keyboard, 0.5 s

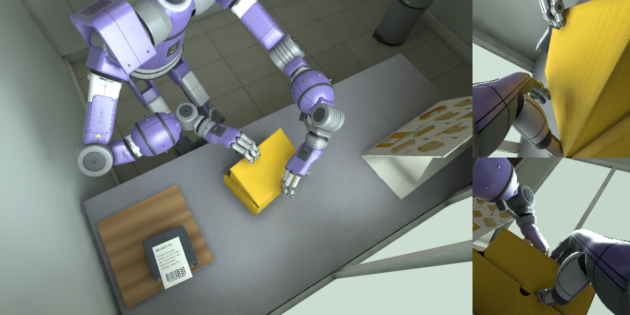R 60 827 391, 65 64 -42, 54 -77 -35, 52, tips 15 16 124, 21 83 126, 4 82 126, -13 82 122. L 210 868 318, 12 92 -36, 74 16 65, 86, tips 15 4 125, 21 -97 125, 4 -97 125, -13 -98 122. Base. Camera 935, 2 91 42, 100 -3 0

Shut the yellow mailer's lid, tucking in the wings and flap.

R> a9 f6 w8 i11 j17 z3 thumb 0 -2 0 L> x1
